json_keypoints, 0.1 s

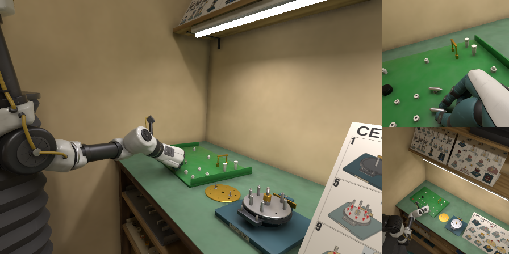R 536 -272 22, 64 30 -71, 42 -91 0, 0, tips 15 37 125, 16 55 126, 7 44 65, -10 41 58, -22 41 52. Base. Camera -167 -672 323, 89 42 -19, 44 -90 4
{"arm": {"points": [458.8, -307.1, 107.1, 531.9, -262.6, 22.3, 540.2, -280.8, 22.4], "thumb": [15.1, 36.5, 124.8], "index": [16.1, 54.6, 126.2], "middle": [6.7, 44.0, 65.1], "ring": [-10.3, 41.4, 57.8], "little": [-21.6, 41.5, 52.2]}, "base": [0.0, 0.0, 0.000]}

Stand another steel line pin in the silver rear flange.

{"arm": {"points": [459.6, -306.7, 110.3, 532.6, -262.2, 25.5, 541.0, -280.4, 25.5], "thumb": [15.8, 45.1, 122.5], "index": [17.2, 45.9, 123.5], "middle": [6.7, 44.0, 65.0], "ring": [-10.6, 41.7, 57.6], "little": [-20.9, 40.7, 52.7]}, "base": [0.2, 0.0, 0.000]}
